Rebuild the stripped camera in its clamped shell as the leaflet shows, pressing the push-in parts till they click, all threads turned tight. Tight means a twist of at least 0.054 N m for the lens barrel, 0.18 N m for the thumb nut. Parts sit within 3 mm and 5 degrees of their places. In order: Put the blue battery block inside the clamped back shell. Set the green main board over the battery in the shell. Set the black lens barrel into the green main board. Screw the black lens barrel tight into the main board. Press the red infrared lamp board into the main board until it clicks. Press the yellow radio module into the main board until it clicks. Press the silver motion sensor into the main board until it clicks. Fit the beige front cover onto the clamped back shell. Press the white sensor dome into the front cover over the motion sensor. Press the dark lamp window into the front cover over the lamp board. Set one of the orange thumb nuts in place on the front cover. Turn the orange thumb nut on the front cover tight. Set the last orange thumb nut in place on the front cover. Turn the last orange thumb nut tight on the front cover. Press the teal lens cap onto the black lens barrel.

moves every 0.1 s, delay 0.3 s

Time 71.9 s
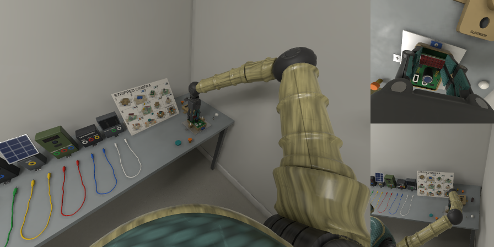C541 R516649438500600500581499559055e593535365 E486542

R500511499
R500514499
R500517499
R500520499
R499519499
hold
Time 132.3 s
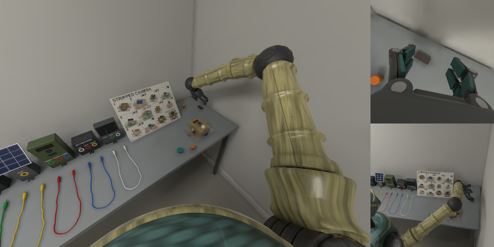C541 R534636478544580540568500426082e577534369 E486542

R503517511501510499500
R501520504
R500515500
R500508499
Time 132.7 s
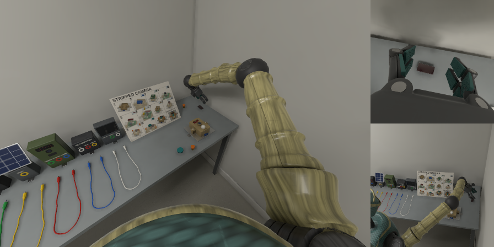C541 R537639486552580529549500413082e565545374 E486542

R499503499
hold
hold
hold
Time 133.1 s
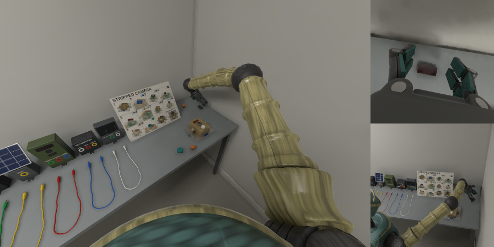C541 R537646487554580528547500411082e562551376 E486542

R500505500500498500500
R499510501500497501500
R499515501500497500500
R499517500500498500500
R499514500
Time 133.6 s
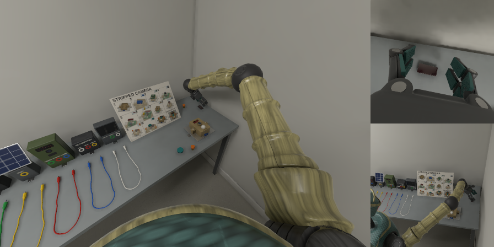C541 R537647487553580529548500412082e562551376 E486542

R500508500
R500503499
hold
hold
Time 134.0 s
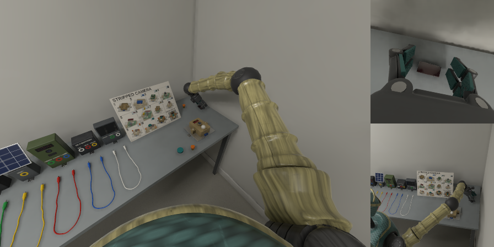C541 R537653487552580530550500414082e562554376 E486542

R499499500500500500464
hold
hold
hold
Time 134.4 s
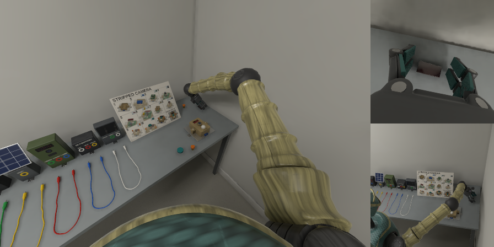C541 R537654487552580530550500414082e562555377 E486542

hold
hold
hold
hold
R500491500
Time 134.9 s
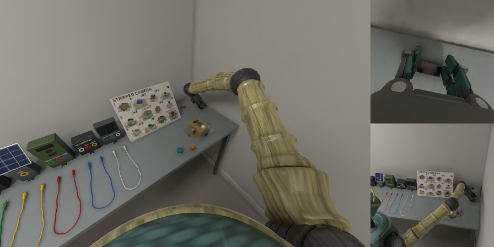C541 R537654487552580530550500414056e562555377 E486542

R500480499
R500465498500499500500
R499455496500498500500
R496461489500492500500
R494474481500485500500
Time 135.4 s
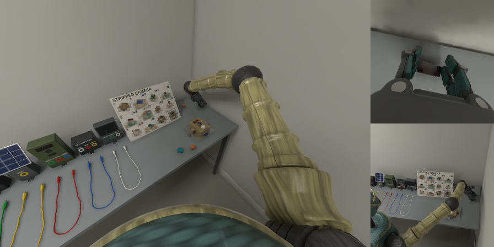C541 R537649487552580530551500414056e563552376 E486542

R493488477500482500500
R493495477500482500500
R492498476500481500500
R492497476499481500500
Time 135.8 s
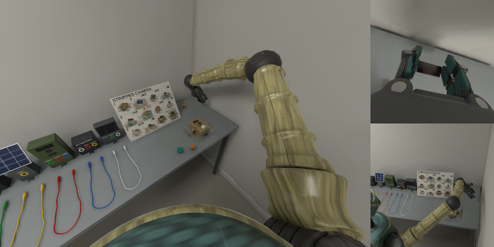C541 R536635482548580537561500421056e571538372 E486542

R493497476499482500500
R493498476500481501500
R493498476500481501500
R493498476499481500500
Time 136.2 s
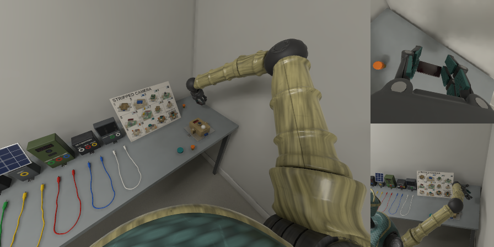C541 R532633471534580550583500444056e583529366 E486542

R492498476499481500500
R491498475500481500500
R493497475500482500500
R493497476500482500500
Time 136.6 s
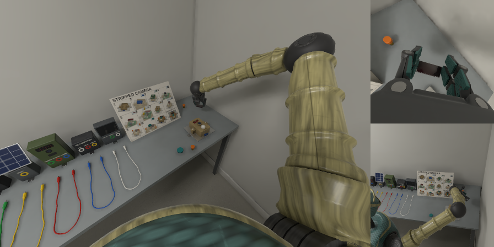C541 R529632460518580558596500471056e595525360 E486542

R492498476499481501500
R493498476499481501500
R493498475500481500500e520496486
R492498475500481500500
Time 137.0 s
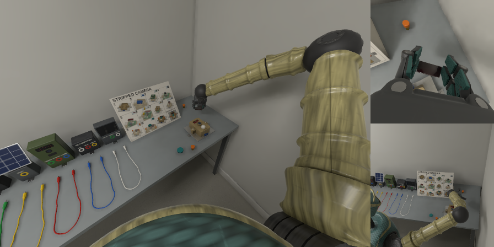C541 R525631449501580560600500499056e606523354 E486542

R492498476500481500500
R493498476499481500500
R493498475499482500500
R493499476500482500500
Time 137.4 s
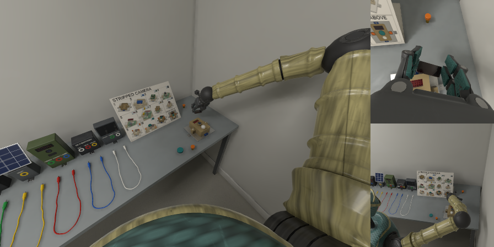C541 R523631440485580559597500524056e615521348 E486542

R494504480500485500500
R496511486499489500500
R497514494
R498514498
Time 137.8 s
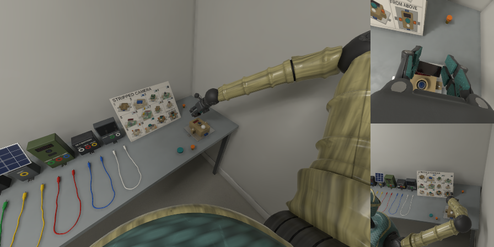C541 R519630428468580551585500553056e622520342 E486542

R499512499500500500500
R500509500
R500504500
hold
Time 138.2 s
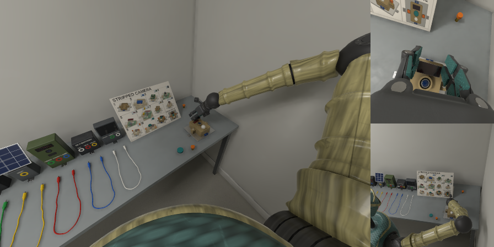C541 R518636425465580548581500559056e623522343 E486542

hold
hold
hold
hold
hold
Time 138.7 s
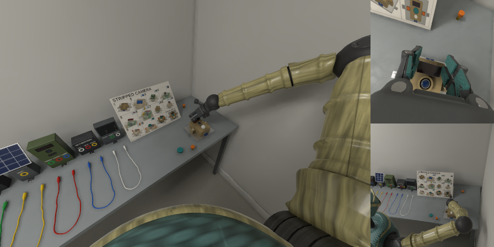C541 R518638425465580548581500559056e623524344 E486542

hold
R499503500
R499506501
R499507501501499500500
R500505500
R500504499
R500504500
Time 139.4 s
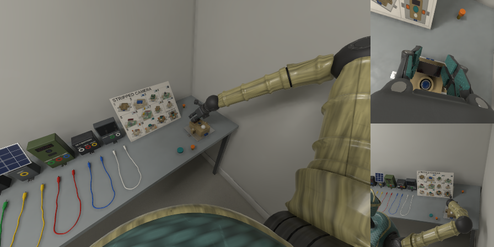C541 R518640425465580548581500559056e623525345 E486542

R500503500
hold
hold
R500505500
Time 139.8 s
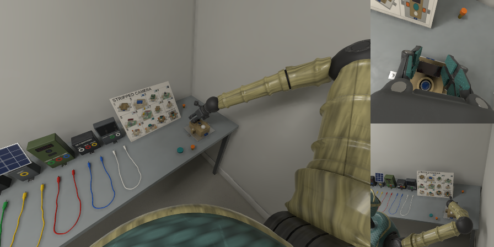C541 R518641425464580548580500560056e623527346 E486542

R499507500
R500510500
R500513500
R500516500
R500518500
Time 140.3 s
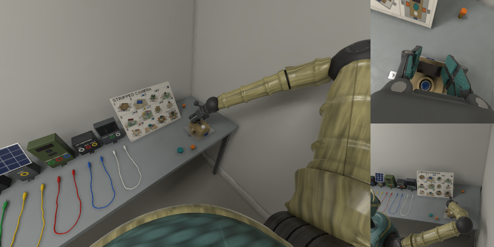C541 R518642426464580549580499560056e623527346 E486542

hold
R500517500
hold
hold
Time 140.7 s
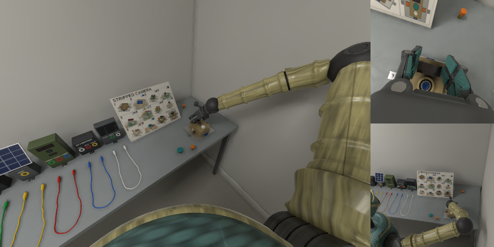C541 R518642426464579550580499560057e624529347 E486542

R500512500
R500506500
R500501500
R499497500
R499496500
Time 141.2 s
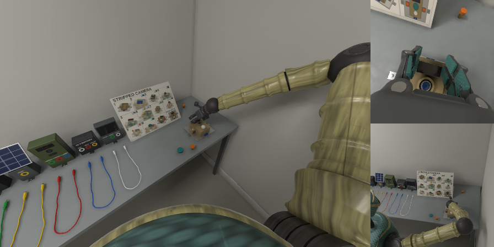C541 R518642426464579550580500559056e624529346 E486542

hold
hold
hold
hold
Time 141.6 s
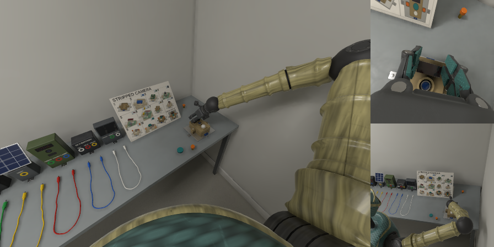C541 R518641425464580549580500560056e623526345 E486542

hold
hold
hold
hold
R500502500
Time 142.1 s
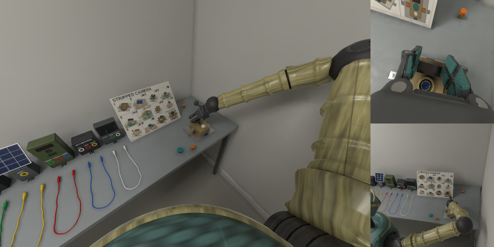C541 R518641425464580549580500560056e623527345 E486542

R500503500
R499502500
R499501500500500500510
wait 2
R500499499
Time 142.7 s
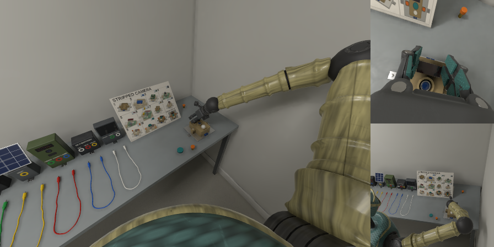C541 R518642425464580549580500559056e623527346 E486542

R500498499
R500492500
R499484499499501500500
R498475491497504498500
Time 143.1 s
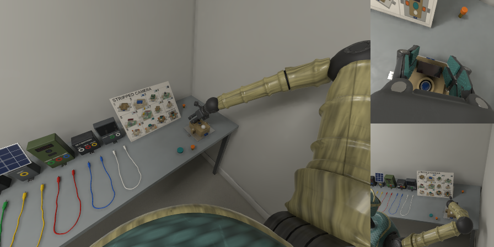C541 R518642425464580549580500560067e623527346 E486542

R497470483495507496481
R496480474493510495500
R496495469491513494500
R496504468490514494500
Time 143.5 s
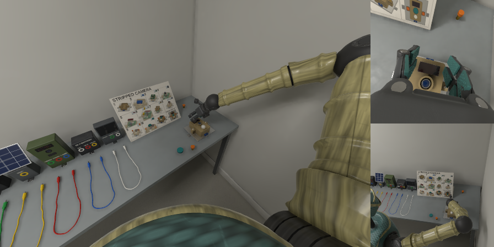C541 R518638425465580548581500558067e622521343 E486542

R496505467489514495500
R495503466489514496500
R495503466488514496500
R496503467488514496500
